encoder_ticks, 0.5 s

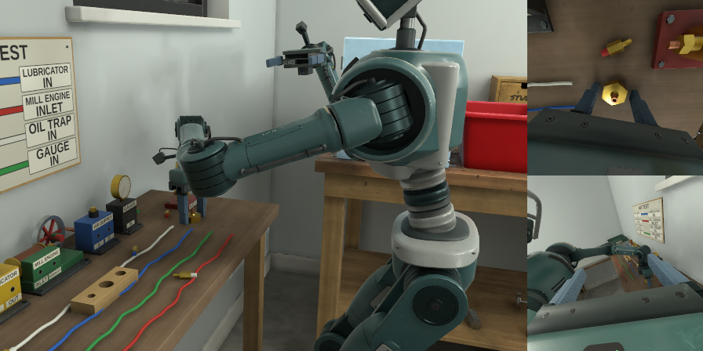R joints 23 42 24 128 -54 80 -16, 323 -201 366, 17 98 -7, 98 -17 -10, 110. L joints 68 23 -76 88 -110 94 48, 479 72 13, -1 -1 -100, -25 -97 1, 54. Torso joints 387. Base. Camera -19 1129 438, 28 -92 -27, -95 -30 2
2314,2528,2322,3502,1434,2959,1866,110,2824,2306,1180,3052,799,3116,2597,54,387,0,0,2048

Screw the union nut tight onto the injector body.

2314,2528,2322,3502,1434,2958,1866,110,2824,2309,1181,3055,800,3117,2597,54,387,0,0,2048
